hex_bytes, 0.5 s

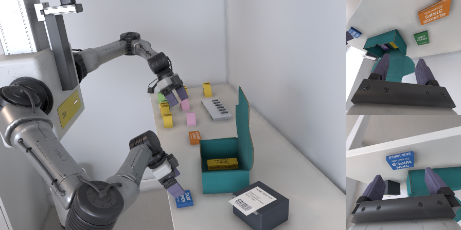R -48 585 840, 46 89 6, -13 0 99, 94. L -17 426 1200, 41 87 -29, 59 0 81, 62. Base. Camera 657, -4 38 92, 100 10 0

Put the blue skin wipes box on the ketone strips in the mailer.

83E7E78B9800800800009800800800800800800578800800800
